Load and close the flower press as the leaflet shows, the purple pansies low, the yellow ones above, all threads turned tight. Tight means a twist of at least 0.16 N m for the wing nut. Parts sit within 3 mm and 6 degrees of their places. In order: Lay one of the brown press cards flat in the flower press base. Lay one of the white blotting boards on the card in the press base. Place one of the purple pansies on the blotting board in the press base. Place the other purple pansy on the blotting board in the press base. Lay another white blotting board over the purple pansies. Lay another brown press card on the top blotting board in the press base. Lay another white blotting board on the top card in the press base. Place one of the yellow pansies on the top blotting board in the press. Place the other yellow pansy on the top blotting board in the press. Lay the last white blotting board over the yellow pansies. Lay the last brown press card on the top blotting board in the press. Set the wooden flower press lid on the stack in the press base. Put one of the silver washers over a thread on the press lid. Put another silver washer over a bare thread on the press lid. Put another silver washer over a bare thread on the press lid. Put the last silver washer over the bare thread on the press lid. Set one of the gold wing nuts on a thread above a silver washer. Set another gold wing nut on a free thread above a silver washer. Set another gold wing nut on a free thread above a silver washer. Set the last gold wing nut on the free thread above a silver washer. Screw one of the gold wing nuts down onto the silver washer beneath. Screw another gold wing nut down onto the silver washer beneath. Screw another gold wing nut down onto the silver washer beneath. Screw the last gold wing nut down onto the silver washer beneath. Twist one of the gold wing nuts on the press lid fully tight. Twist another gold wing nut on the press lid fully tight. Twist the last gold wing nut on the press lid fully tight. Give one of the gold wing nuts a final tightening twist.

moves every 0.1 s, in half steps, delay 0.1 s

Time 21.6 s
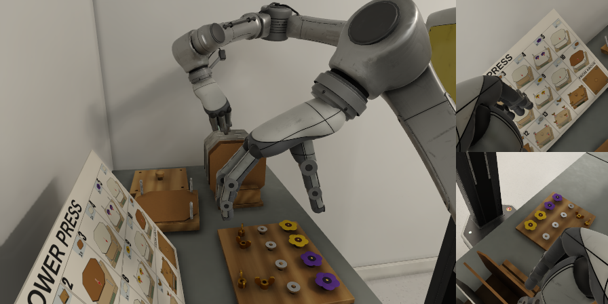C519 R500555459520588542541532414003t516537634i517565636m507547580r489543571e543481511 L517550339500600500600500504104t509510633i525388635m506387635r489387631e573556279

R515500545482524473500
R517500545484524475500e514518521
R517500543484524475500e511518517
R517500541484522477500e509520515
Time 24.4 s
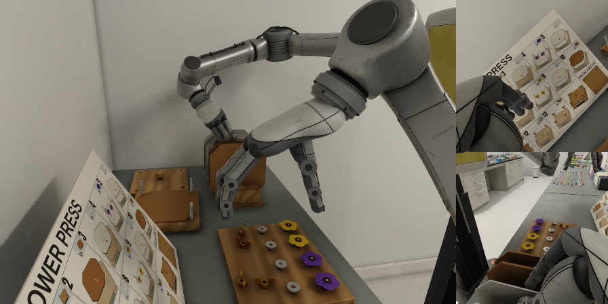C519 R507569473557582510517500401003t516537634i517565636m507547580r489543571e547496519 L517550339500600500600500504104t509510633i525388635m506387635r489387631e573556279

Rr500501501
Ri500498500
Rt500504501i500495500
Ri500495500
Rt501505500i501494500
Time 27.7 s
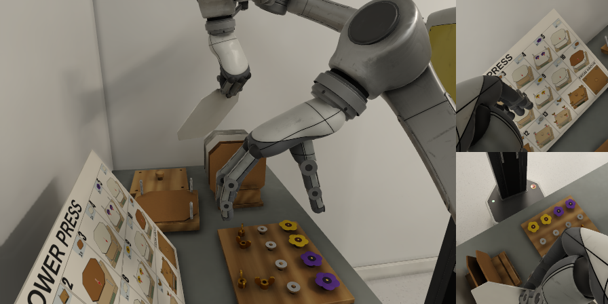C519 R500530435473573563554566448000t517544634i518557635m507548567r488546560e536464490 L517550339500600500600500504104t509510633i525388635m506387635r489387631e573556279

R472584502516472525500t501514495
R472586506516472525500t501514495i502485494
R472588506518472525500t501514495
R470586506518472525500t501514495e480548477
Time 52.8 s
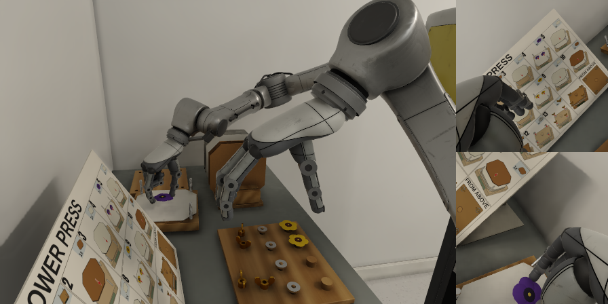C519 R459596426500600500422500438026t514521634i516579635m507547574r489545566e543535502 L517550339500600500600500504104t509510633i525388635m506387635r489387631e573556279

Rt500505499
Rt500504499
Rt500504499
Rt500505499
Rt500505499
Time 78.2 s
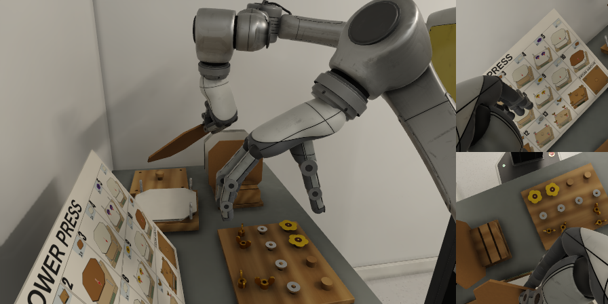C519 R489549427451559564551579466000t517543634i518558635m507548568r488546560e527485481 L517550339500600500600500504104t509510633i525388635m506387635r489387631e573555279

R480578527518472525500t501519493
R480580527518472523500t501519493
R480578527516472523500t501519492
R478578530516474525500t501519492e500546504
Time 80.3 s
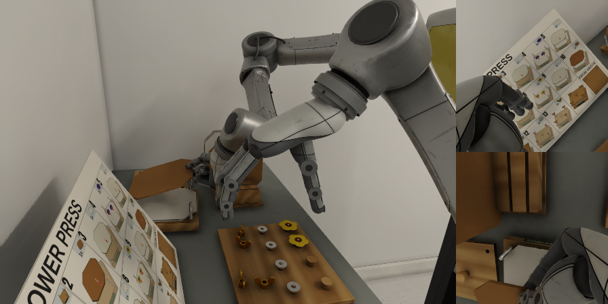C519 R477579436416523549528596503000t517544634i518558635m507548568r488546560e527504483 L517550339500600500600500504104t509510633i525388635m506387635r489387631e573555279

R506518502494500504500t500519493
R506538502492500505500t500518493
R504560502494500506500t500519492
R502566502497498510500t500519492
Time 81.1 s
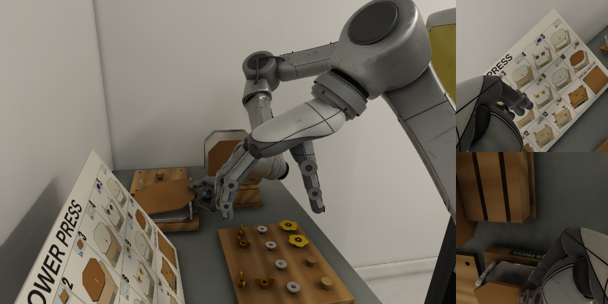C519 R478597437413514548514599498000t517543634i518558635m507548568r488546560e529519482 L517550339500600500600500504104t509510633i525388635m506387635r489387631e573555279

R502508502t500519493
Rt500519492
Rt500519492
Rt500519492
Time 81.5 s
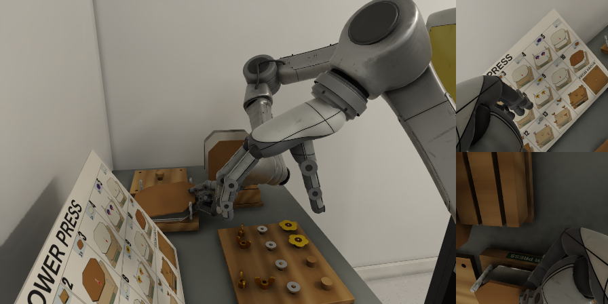C519 R478598437413513547513599497000t517543634i518558635m507548568r488546560e530520482 L517550339500600500600500504104t509510633i525388635m506387635r489387631e573555279

R502496500t500509497i502490496
R502494500t500500501i500499500
R502492502t500499500i500501500
R502492502
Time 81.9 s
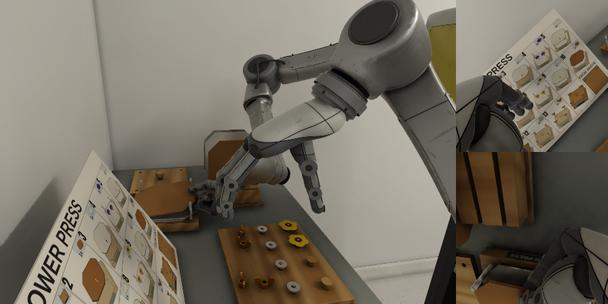C519 R478598437413513547513599497000t517542635i518559636m507548568r488546560e530520482 L517550339500600500600500504104t509510633i525388635m506387635r489387631e573555279

R504492502t500500499i500500499
R508496501t500499500i500501500
R518498503t499496500i499505500m500500501r500500501
R532500506t499495500i499506500m500501504r500498505
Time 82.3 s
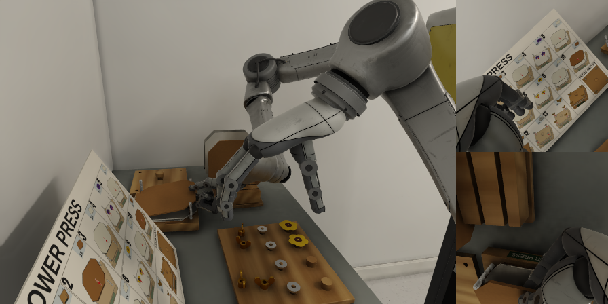C519 R480597437413513547513599497000t517540634i518561636m507548568r488546560e530520483 L517550339500600500600500504104t509510633i525388635m506387635r489387631e573555279

R541500507t499497500i499503500m500499504r501497507
R542500505m499498508r501498507e502502504
R536488505m499499505r500499506
R530472504m500501504r500500504
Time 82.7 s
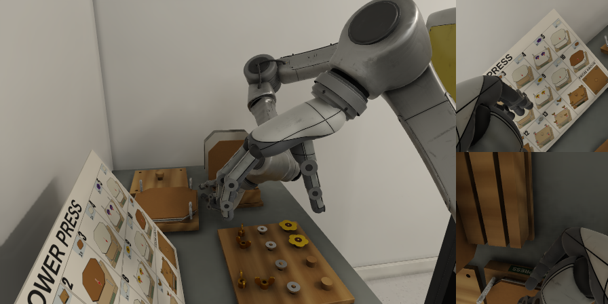C519 R488596438413513547513599497003t516537634i517565636m507547576r489543569e530519485 L517550339500600500600500504104t509510633i525388635m506387635r489387631e573555279

R522460504m500500502
R514454503m500500502
R506454504498506498500m500500502
R505460508493512490500m500500502
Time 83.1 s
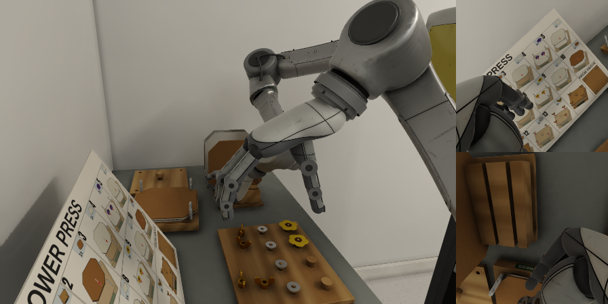C519 R491588438413514548514599496003t516537634i517565636m507547579r489543571e530514487 L517550339500600500600500504104t509510633i525388635m506387635r489387631e573555279

R503458514489518483500
R505452518484520479500
R503448520482522475500
R503448520482524475500
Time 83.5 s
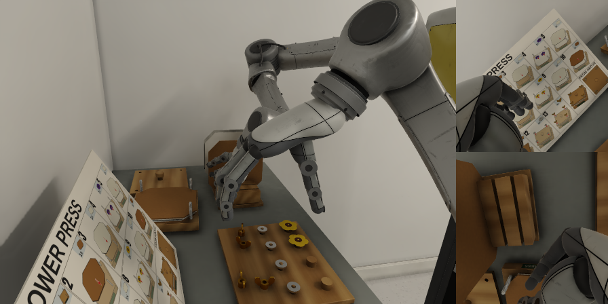C519 R492579442424531557527595484003t516537634i517565636m507547580r489543571e532506494 L517550339500600500600500504104t509510633i525388635m506387635r489387631e573555279

R504448522482526475500
R504448522482524475500
R502448522482524473500
R502450522482524473500
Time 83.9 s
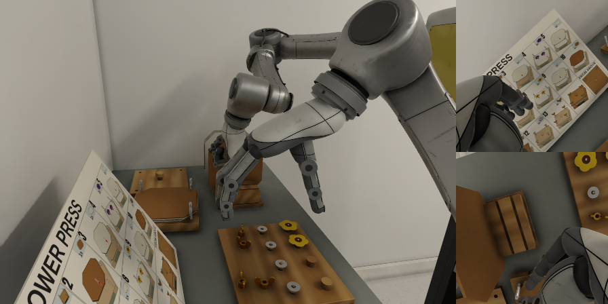C519 R494569446442552563539585466003t516537634i517565636m507547580r489543571e534497500 L517550339500600500600500504104t509510633i525388635m506387635r489387631e573555279

R502452524482526475500
R504456526482526475500
R504460530482524475500
R504464534484524475500
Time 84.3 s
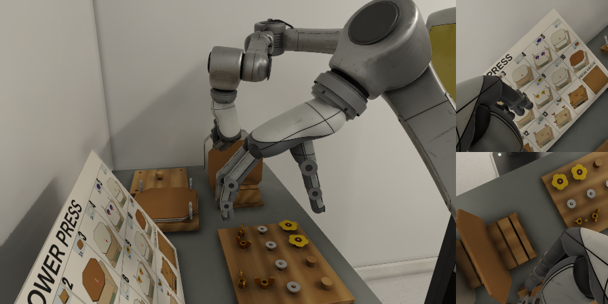C519 R495561452464569563546572448003t516537634i517565636m507547580r489543571e538491506 L517550339500600500600500504104t509510633i525388635m506387635r489387631e573555279

R505470538484524475500e516480521
R505474538482524475500
R507478542482524473500
R509484545482524473500
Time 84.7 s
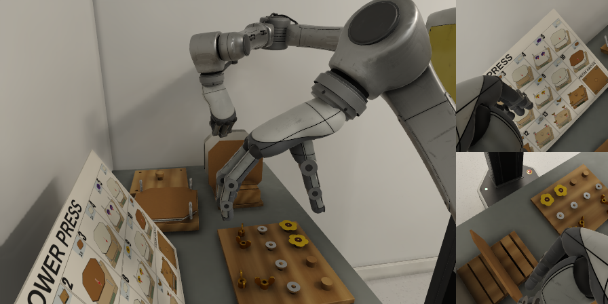C519 R497556459489581557548555431003t516537634i517565636m507547580r489543571e542487512 L517550339500600500600500504104t509510633i525388635m506387635r489387631e573555279

R509488547482524475500
R507492548484524475500
R510496551484524475500
R510498551482524475500
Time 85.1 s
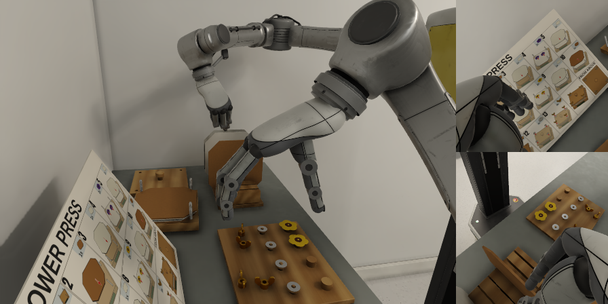C519 R500555469514588546543537417003t516537634i517565636m507547580r489543571e547489518 L517550339500600500600500504104t509510633i525388635m506387635r489387631e573555279

R510498551482524475500
R512500551484522473500
R512500551484522473500
R512500551484524475500e505516508
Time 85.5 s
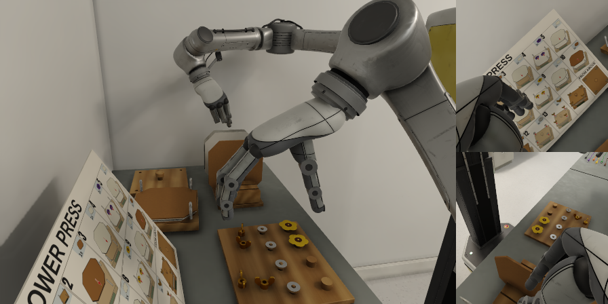C519 R502555479537588530533518407003t516537634i517565636m507547580r489543571e550492522 L517550339500600500600500504104t509510633i525388635m506387635r489387631e573555279

R512500549484522477500e502516506
R509502545484520479500e502516502
R508504533489516483500
R505506520493512486500
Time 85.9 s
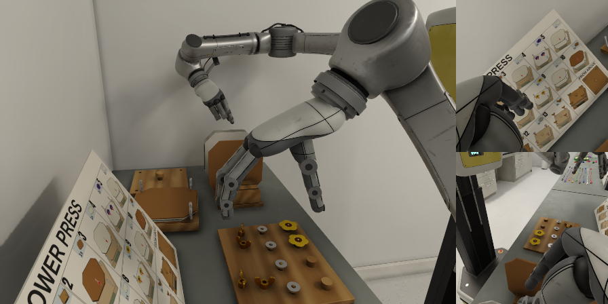C519 R505555488553583513520503402003t516537634i517565636m507547580r489543571e552495524 L517550339500600500600500504104t509510633i525388635m506387635r489387631e573555279

R504504506495506492500
R504502500
hold
hold
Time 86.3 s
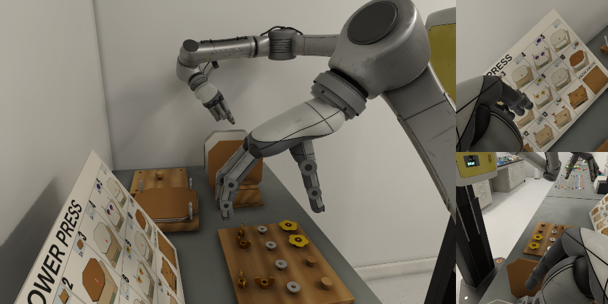C519 R505556489557582510518500402003t516537634i517565636m507547580r489543571e551496523 L517550339500600500600500504104t509510633i525388635m506387635r489387631e573555279

hold
hold
R504498496
hold
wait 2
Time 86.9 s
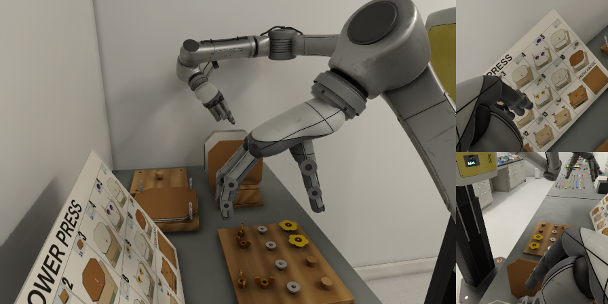C519 R505556489557582510518500402003t516537634i517565636m507547580r489543571e551496523 L517550339500600500600500504104t509510633i525388635m506387635r489387631e573555279

R500512498
R500528498
R500540498
R500544500
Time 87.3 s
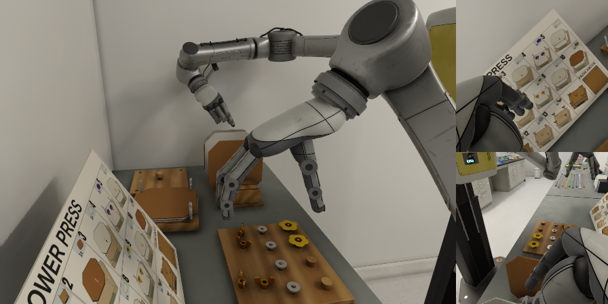C519 R505560489557582510518500402003t516537634i517565636m507547580r489543571e550499522 L517550339500600500600500504104t509510633i525388635m506387635r489387631e573555279

R502540500
R504530500
R504516500
hold
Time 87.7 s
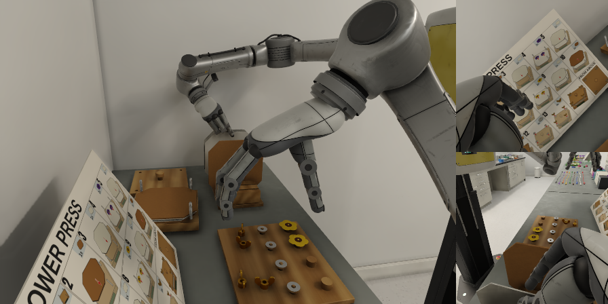C519 R505568489557582510518500402003t516537634i517565636m507547580r489543571e550503522 L517550339500600500600500504104t509510633i525388635m506387635r489387631e573555279

hold
R502496498
hold
hold
Rt501504500i501496500
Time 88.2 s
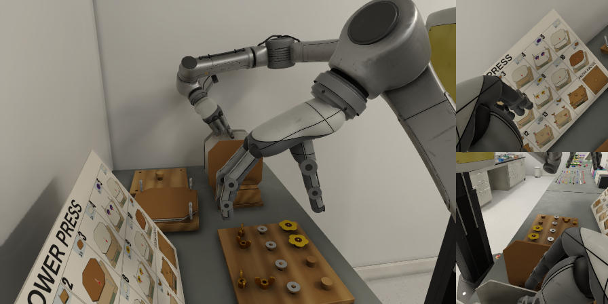C519 R505568489557582510518500402003t516537634i517565636m507547580r489543571e550503522 L517550339500600500600500504104t509510633i525388635m506387635r489387631e573555279

Rt501505500i501495500
Rt501505500i501494500
Rt501505500i501494500
Rt500504500i500495500
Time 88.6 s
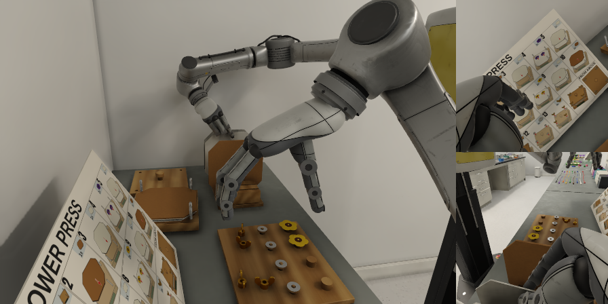C519 R505568489557582510518500402000t517542635i518559636m507547580r489543571e550503522 L517550339500600500600500504104t509510633i525388635m506387635r489387631e573555279

Rt500503499i500496498
Rt500508496i501491496m500500498r500500498
Rt501514494i502486494m500500496r500500497
R502490498t502515494i503485494r500500497
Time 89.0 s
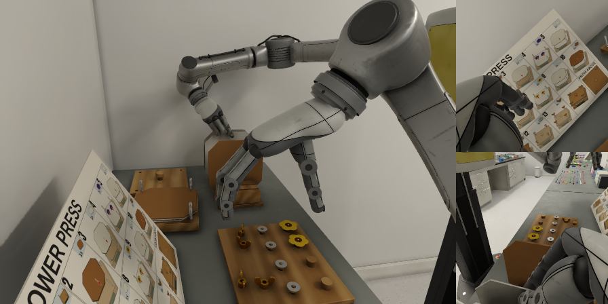C519 R505568489557582510518500402000t517543634i518557635m507547578r489543569e550503522 L517550339500600500600500504104t509510633i525388635m506387635r489387631e573555279

R502472498t501514495m500500497r500500497
R504448500t501514495m500500497r500500497e500472502
R508426499t501514495m500500497r500500497e504460506
R520410501t501514495m500500497r500501497e515452515
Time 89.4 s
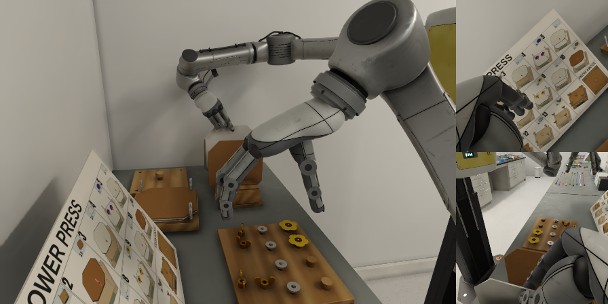C519 R505559489557582510518500402000t517544634i519557635m507547574r489543565e551497523 L517550339500600500600500504104t509510633i525388635m506387635r489387631e574555279

R538400505t501514495m500500497r500501497
R551398508t501514495m500500497r500501497
R555394506500500500500t501514495m500500497
R546402495504494506500t501514495m500501497r500501498
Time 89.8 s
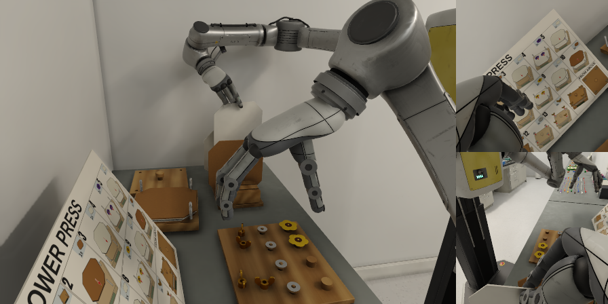C519 R514538490556582511518501402000t518544634i519557635m507547570r489545562e561486531 L517550339500600500600500504104t509510633i525388635m506387635r489387631e573556279

R530416476511486511500t501513495
R507442459513480517500t501513495m500501499r500502499e491464487
R486478447516476521500t501513495
R472504444518474523500
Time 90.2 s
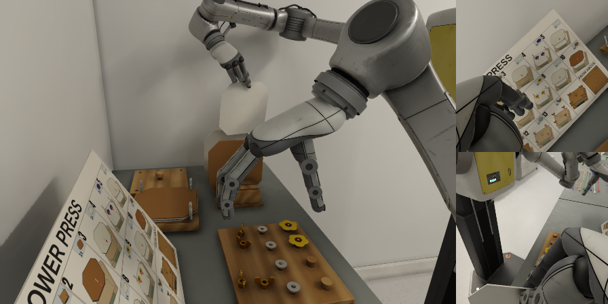C519 R515526484543587525530513406000t518544634i519557635m507549568r489547560e561478530 L517550339500600500600500504104t509510633i525388635m506387635r489387631e573555279

R468520446518474523500
R470524448516474523500
R472528450516472523500
R472530450518472525500
